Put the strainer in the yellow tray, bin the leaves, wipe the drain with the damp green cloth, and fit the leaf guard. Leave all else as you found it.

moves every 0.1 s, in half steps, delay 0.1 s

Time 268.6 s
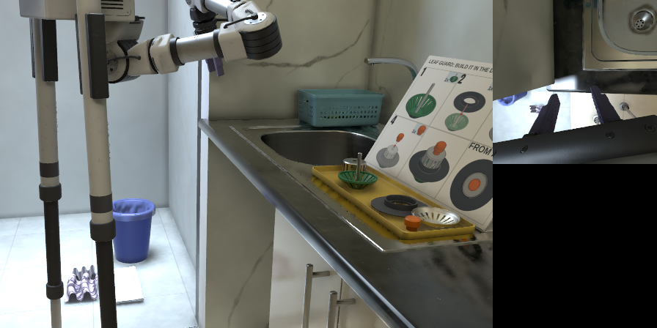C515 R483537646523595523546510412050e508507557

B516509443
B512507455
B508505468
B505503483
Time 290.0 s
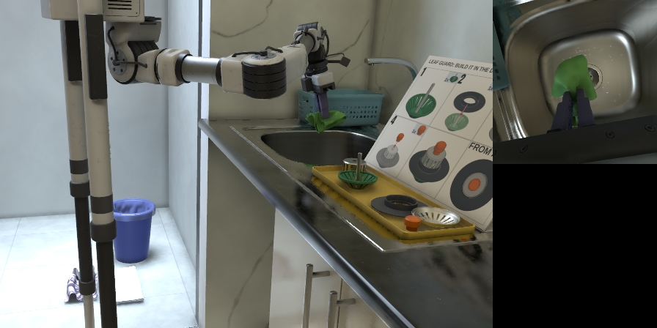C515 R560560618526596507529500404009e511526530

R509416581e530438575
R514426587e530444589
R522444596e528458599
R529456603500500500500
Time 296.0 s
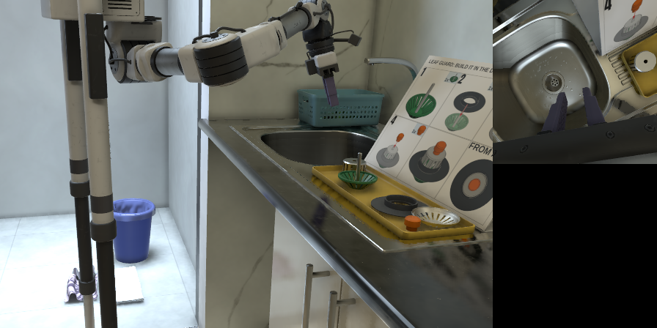C515 R557547572530595499499500400026e488517505

R507508386499508499500e438518459
R507508386499508499500e441516465
R505508384499508499500e441516467
R505508384499506499500e446516473
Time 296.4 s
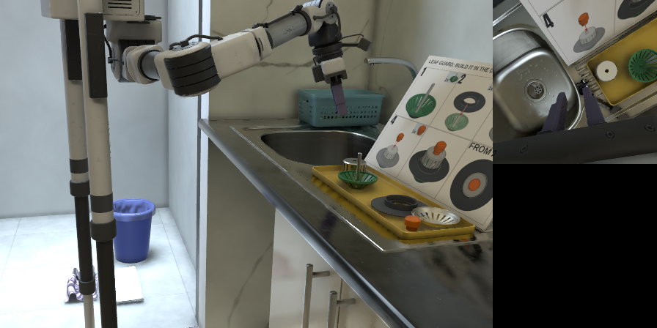C515 R559548548531595498494500400026e475521496

R507506386500506497500e450510478
R505508387501506499500
R505508390499508499500
R505508395499506499500
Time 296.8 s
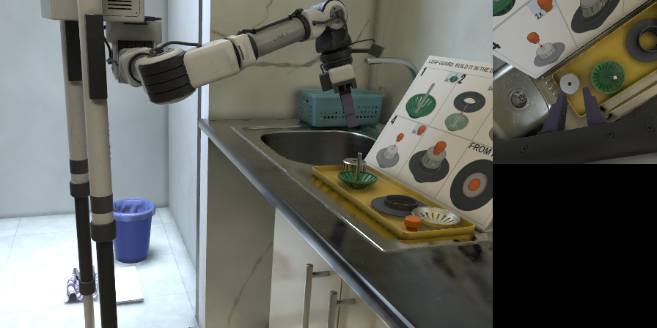C515 R560550524531595497490500401026e464524491

R504506415499506499500e476504492
R501504439e480498493
R501502469
hold
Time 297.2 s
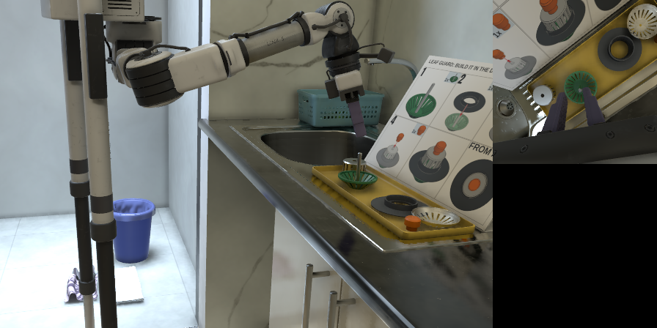C515 R560551508532595496486500401026e459525490

hold
hold
R501518499
R503538497
R501546499
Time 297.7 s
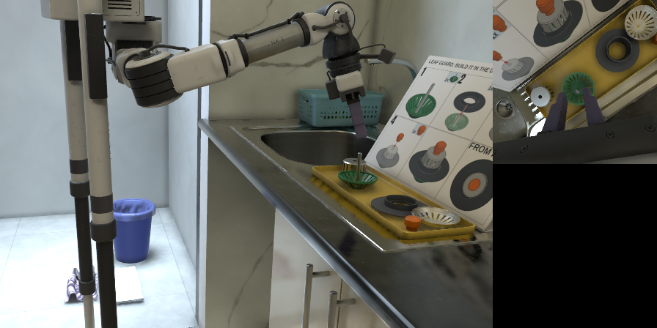C515 R561552508532595495486500401026e459526490

R501540499
R500534500
R501530501
R501528501
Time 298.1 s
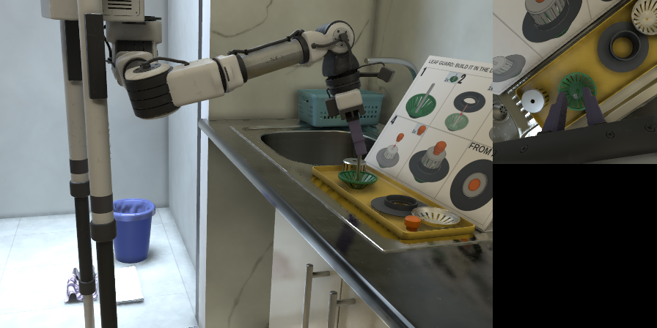C515 R561560507532595495486500401026e458531490

R500526500e497508500
R499516499
hold
R500500500
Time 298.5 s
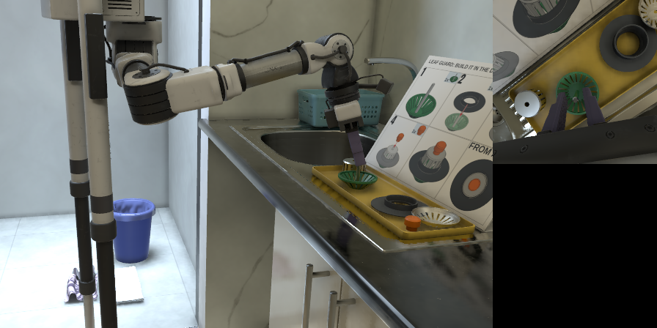C515 R561566507532595495486500401026e457533490

R501500501500500500474
hold
R500500500
hold
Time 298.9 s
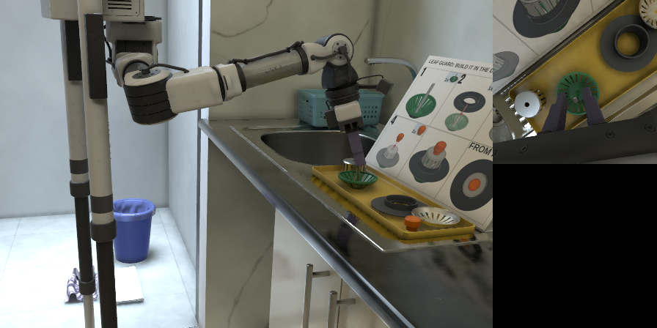C515 R561566507532595495486500401026e457533490

hold
hold
hold
hold
R500476500
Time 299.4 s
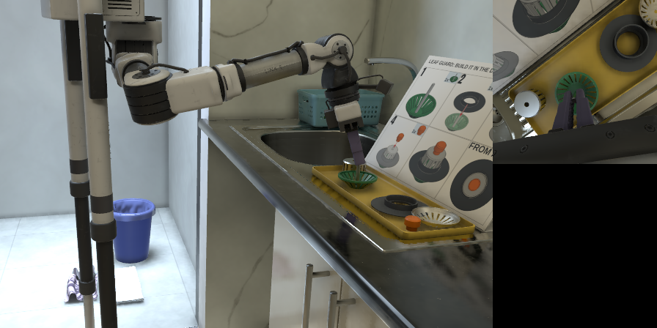C515 R561566507532595495486500401007e457533490

R500452503
R499438514
R500442533e513462502
R500462565
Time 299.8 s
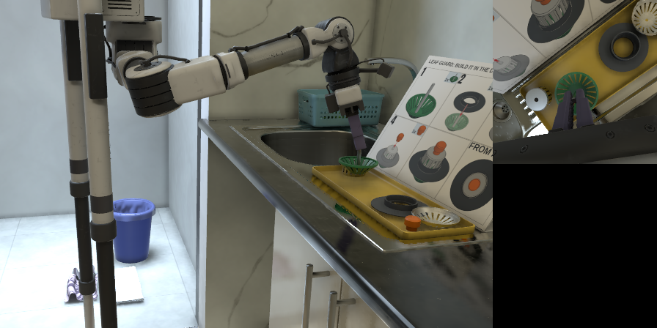C515 R561556509532595495486500401007e458530490

R498484593500498500500
R498498610
R497500613e540492515
R496500614501496501500e543486518
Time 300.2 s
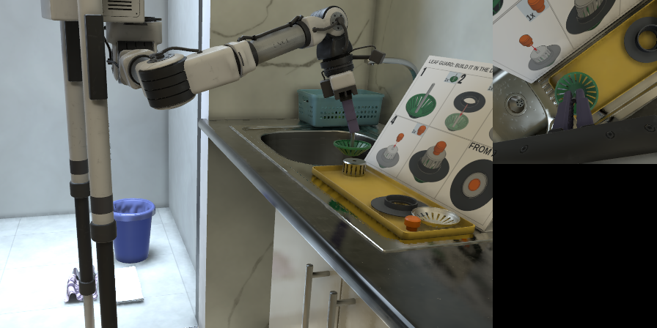C515 R561553528532594495487499401007e464526491

R496500614e550490522
R497500613e557494527
R499498615501498499500e561488534
R497500613e561486537
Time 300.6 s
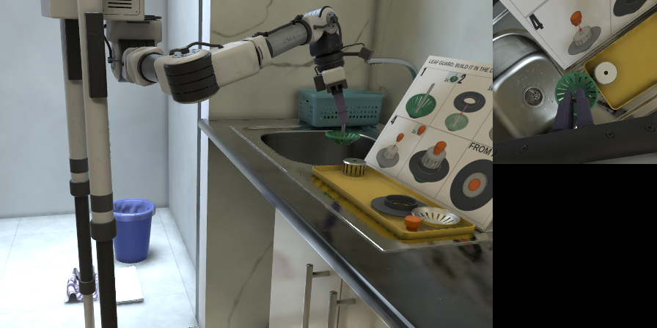C515 R560553552532595496489500401007e475524496

R497502613500498500500e562486541
R497502613500496500500
R498510610
R499524606
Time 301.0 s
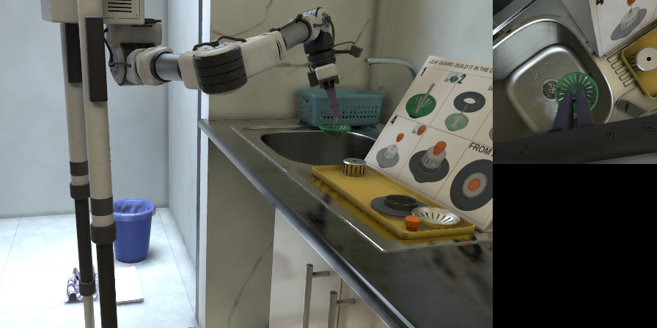C515 R560553575532595497491500400007e488521505

R501544602501498499500e557508554
R503566587501496499500
R504584570
R506600548
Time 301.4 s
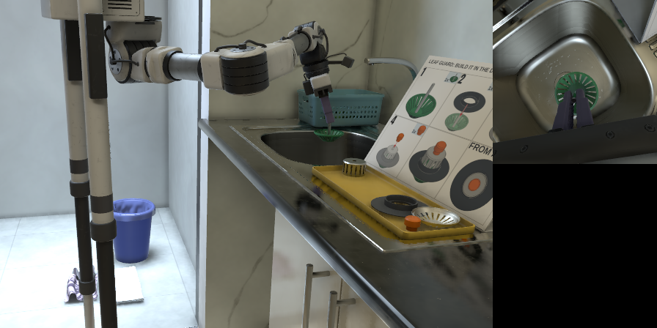C515 R560564595533595497492500400007e500523516

R508606536500498500500e517550525
R507608526e508548515
R506608522e506550516
R506606522e505554517
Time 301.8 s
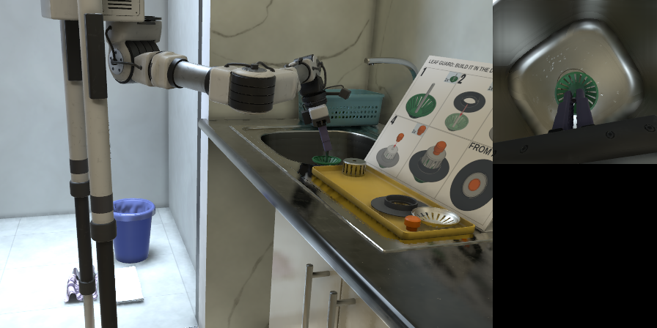C515 R562586602532595497493500400007e504533521

R506600519500498500500e503552519
R505580514e501538513
R504556510
R501528507
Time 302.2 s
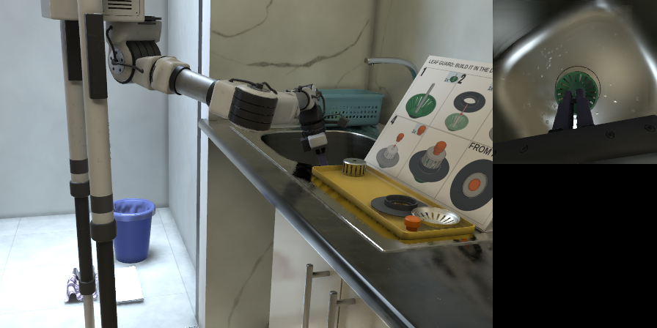C515 R563605606532595498494500400007e505543525

R500510500
hold
hold
hold
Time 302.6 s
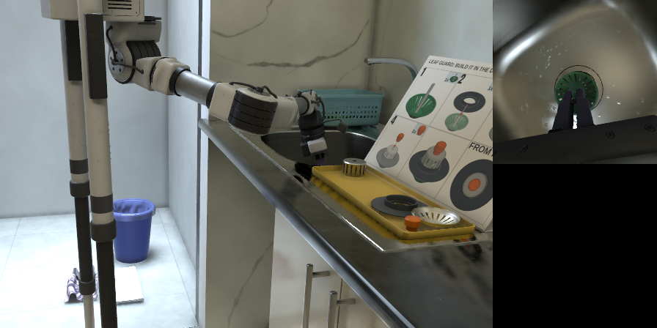C515 R563607606532595498494500400007e505545526

hold
R500518500
R501536499
R500544497
R500536497
R499526499
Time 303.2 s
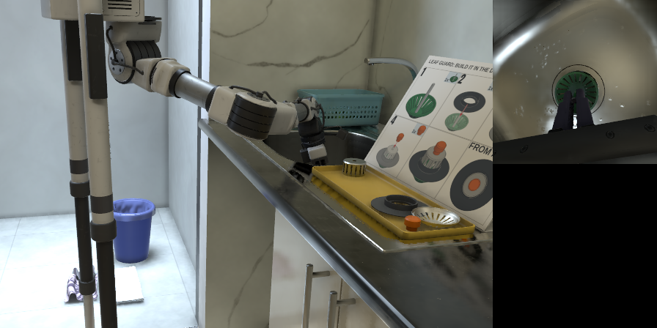C515 R564613606532595498494500400007e504548526

R500520500e500506503
R500516500e500502500
R500514500e499502499
R500514500
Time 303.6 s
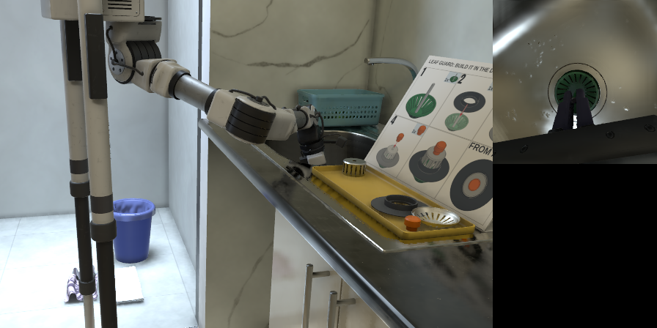C515 R564618605532595498494500400007e504550527

R500514500
R500510500
hold
hold
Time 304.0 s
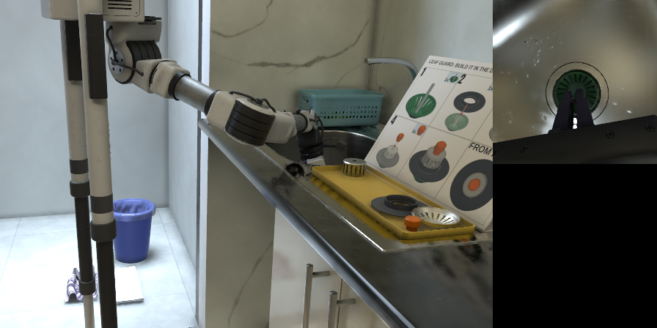C515 R564620605532595498494500400007e504551527

hold
R500500500500500500519
hold
hold
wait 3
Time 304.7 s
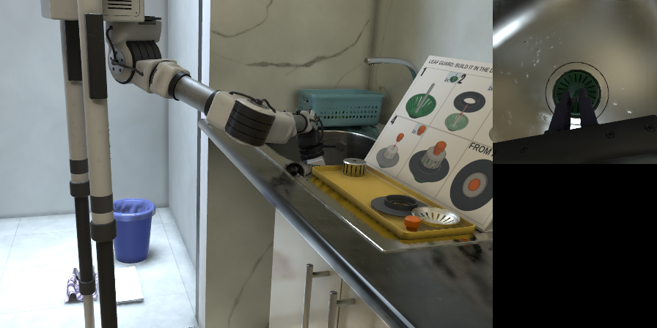C515 R564620605532595498494500400021e504552527

hold
hold
R500476500
R500452500
R500428497e503466489
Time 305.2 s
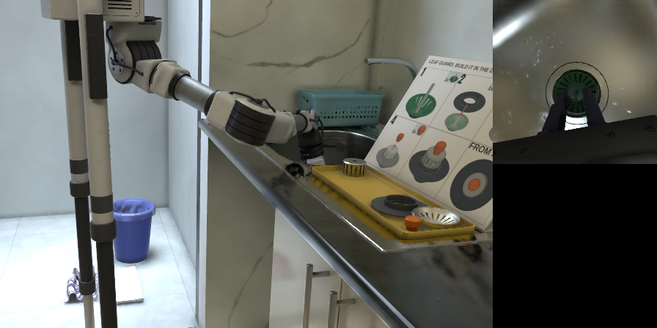C515 R564619605532595498494500400026e504551527

R498416491501502501500e503456486
R495402483501506501500e501450483
R491396473500510503500e495450477
R489394470501512504500e494448478
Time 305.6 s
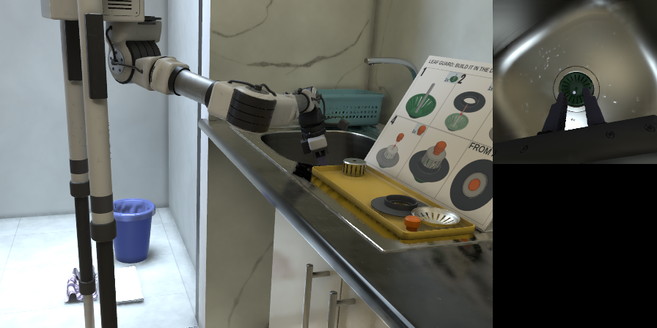C515 R563602604532595498492500400026e504543524

R490396466501512504500e491450478
R492398459500512503500e486450472
R493404447498512504540e480454469
R496416433500512506540e472460463
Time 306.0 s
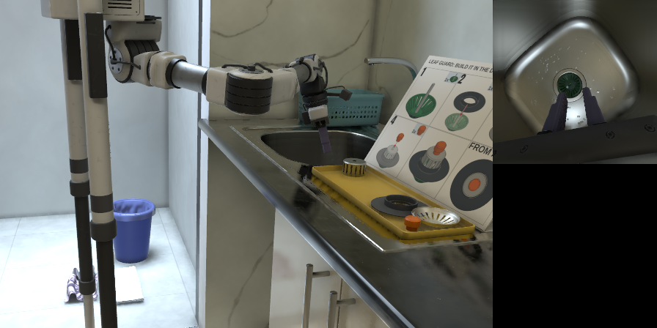C515 R561580596530595496484501401026e502532519

R500428419501510504540e462464459
R506446405500510503540e455478454
R509456397500510503528e453482454
R511476393500508503500e448494455
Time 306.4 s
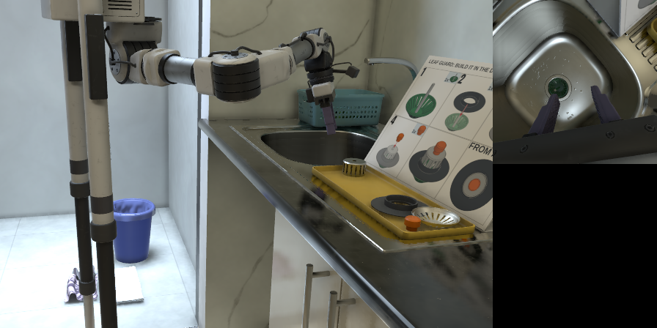C515 R560565581527596494477501403058e495525510

R515486392500506503500e447498456
R517496390500506503500e451504461
R515500389e453506467
R515500389500506500500e455504471
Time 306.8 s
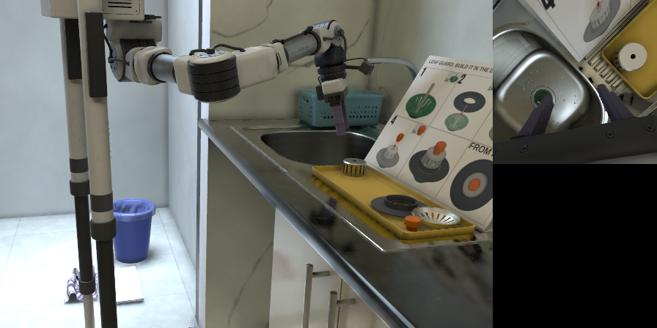C515 R563561558525597493472501404072e484525502

R515500389500506500500e457500474
R518500389499506501500
R518502389499504501500
R517502390500504500500
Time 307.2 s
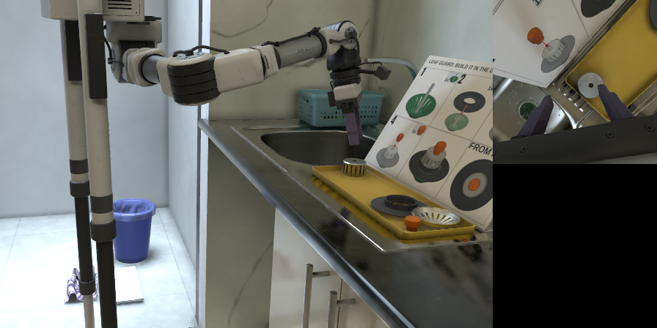C515 R566561535524597493468501405072e475525496

R515502389501506501500e479498489
R515500389500506503500e485490492
R515500389499506501500e490492495
R517502390499506501500e496498498
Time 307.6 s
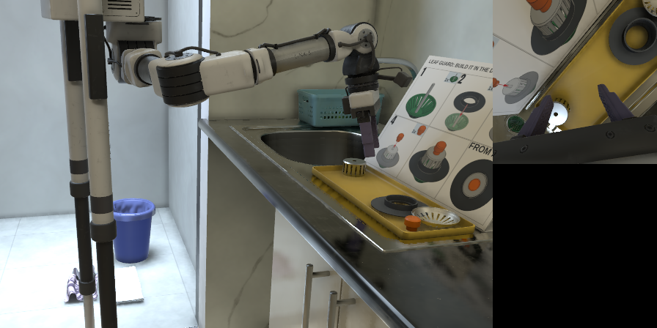C515 R569561512522597493465501406072e471525494

R517502390e504496502
R516500393500504500500
R516500399500506500500
R511500420
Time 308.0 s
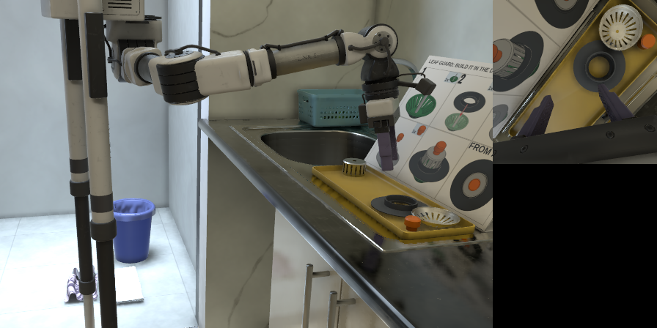C515 R572562489521597492462501407072e472525495

R508500444
R506498471497502500500
hold
hold
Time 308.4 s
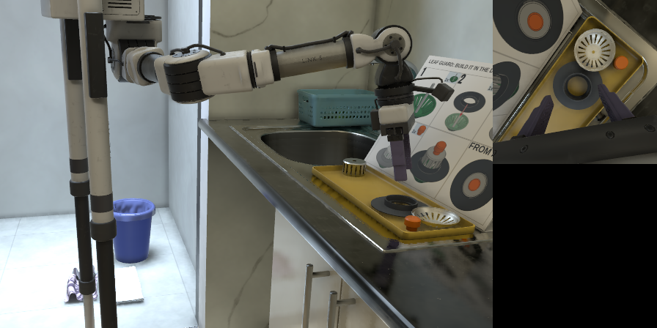C515 R574562477521598492460501408072e475524496

hold
R500520500e497504497
R500538500e494514497
R500546500e494518497
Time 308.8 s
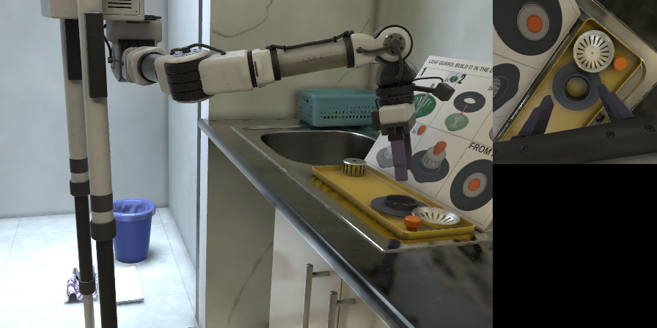C515 R574563477521597491460500409072e475524496

R500540500
R500532500
R499530501
R500528500
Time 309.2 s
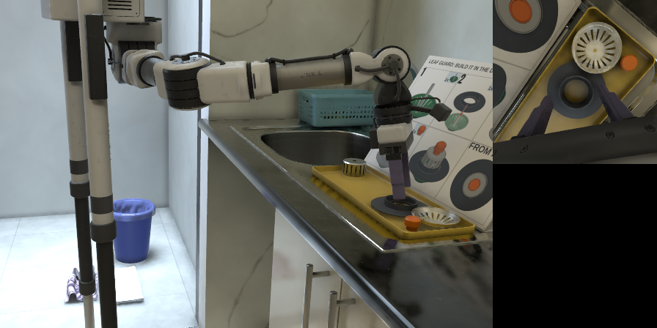C515 R574571477521597491460500409072e474528496

R500526500
R500516500
hold
hold
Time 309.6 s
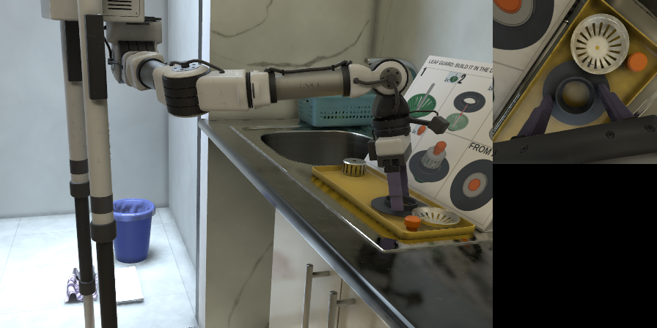C515 R574576477521597491459500409072e473531496

R500500500500498500460
R500500500500498500460
R500502500500500500460
hold
R500502500500500500460
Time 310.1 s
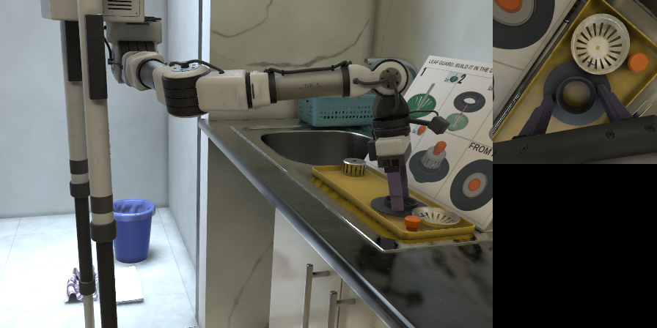C515 R574576476521597491460500408064e473531496

R500502500500500500490
R500502500500500500490
R500502500499500501490
hold
hold
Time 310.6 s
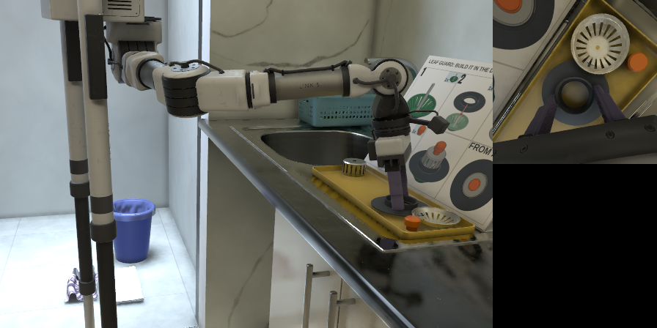C515 R574576477521597491460500408059e473531496

R500502500500500500500
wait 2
R495500510
R491498517
R489494518
R491488517
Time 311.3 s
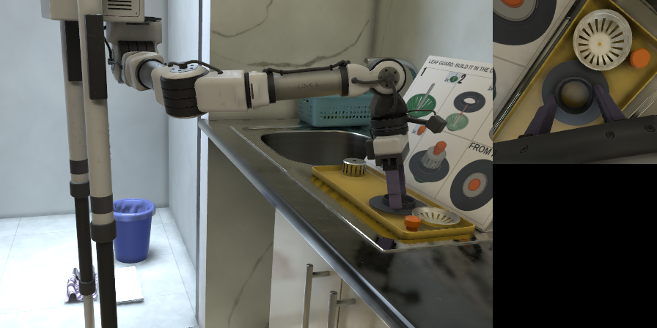C515 R573576478521597491460500408059e472531495

R494466511
R497446508e501470499
R497440524500498500500e501464499
R496450552500496500500
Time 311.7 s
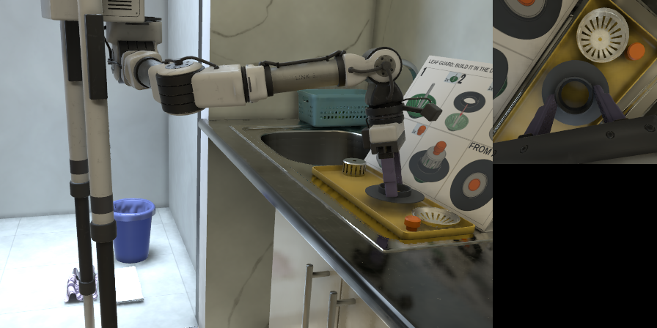C515 R572570481521597491460500408059e471528494

R492470586500494500500
R489490607501494501500e496500498
R487500617501492501500e499502499
R486502618503492500500
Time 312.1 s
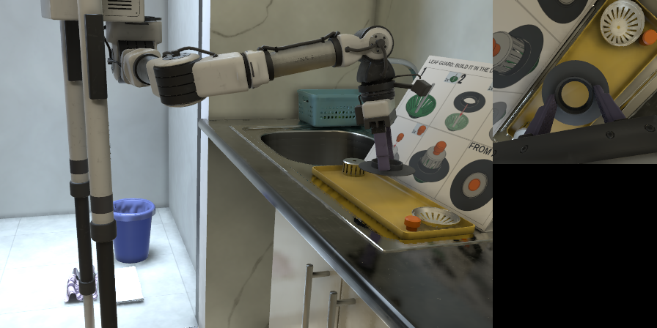C515 R570563496521597491463500407059e470525494

R486502618503492500500
R486500618501492501500e519502509
R487502620500492500500e525496513
R487502620500492500500e530496516
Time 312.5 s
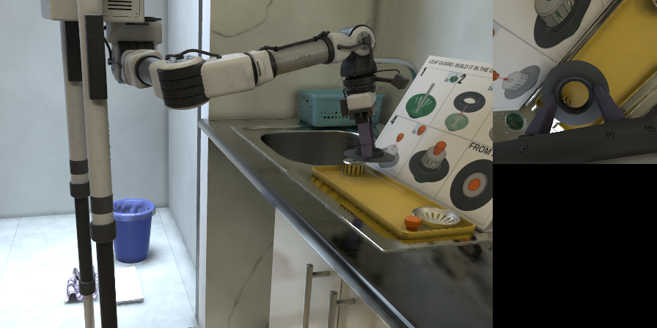C515 R568563521521597493468500405059e472527495

R486502618501492501500
R487500617501492501500
R487500617500492500500e544498528
R486500618500492500500e548494532
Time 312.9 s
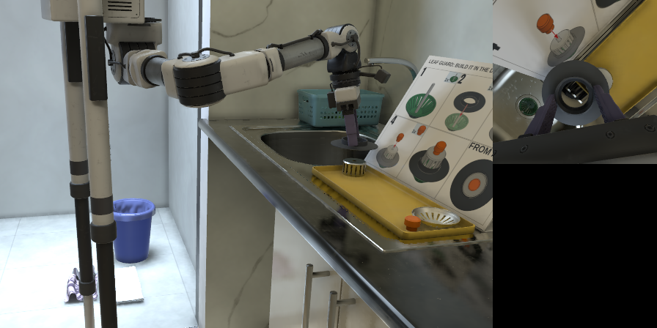C515 R565563545521598494474500404059e480526499

R486500618501492499500e552490536
R487502617503492500500
R487508617500490500500
R489518616500490500500e558502552
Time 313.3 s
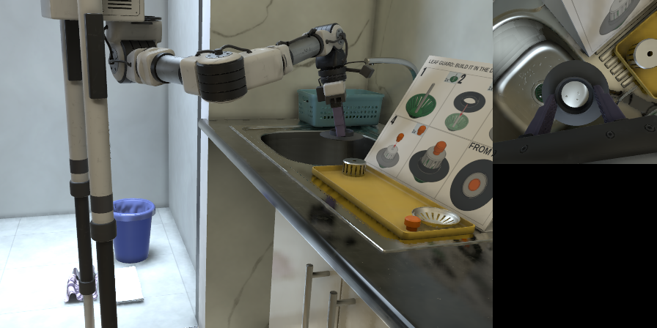C515 R562563569522597495479500402059e490525506

R492540607500490500500
R495560596501492499500
R499582579501492499500
R503596562500492500500e527546538
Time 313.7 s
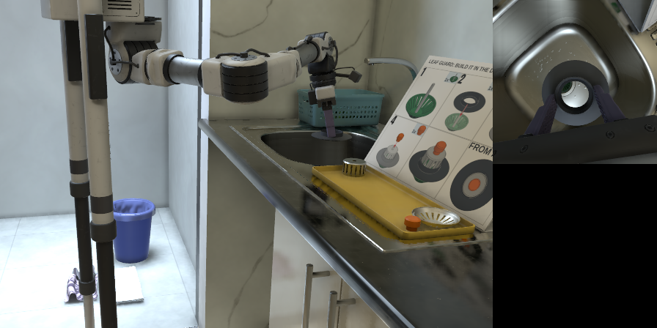C515 R561571592522597497486500401059e501528517

R506608543501492501500e516550529
R507612531501492499500e508548520
R507612526501492499500
R507608523
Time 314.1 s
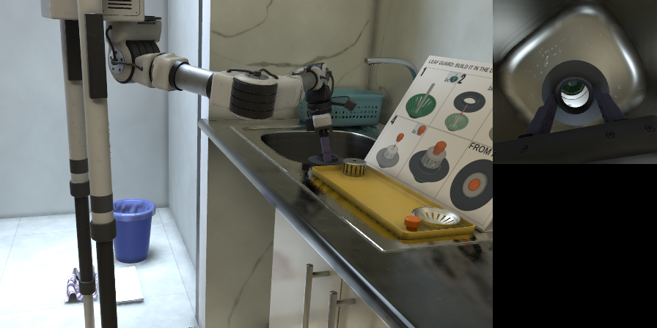C515 R562592602522598498491500400059e505538524

R505598517500496500500
R502586509e498536513
R500570503
R500554500
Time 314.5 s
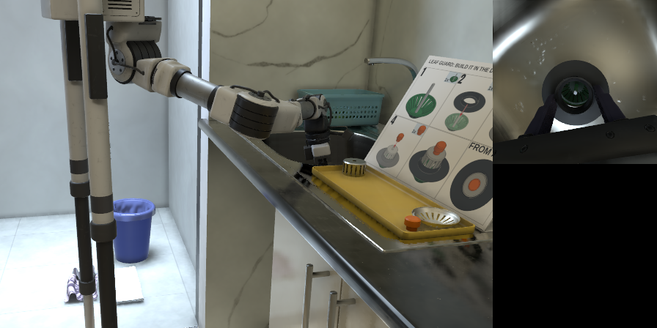C515 R563613606522598499494500400059e506548528

R500532500
hold
R499500499
hold
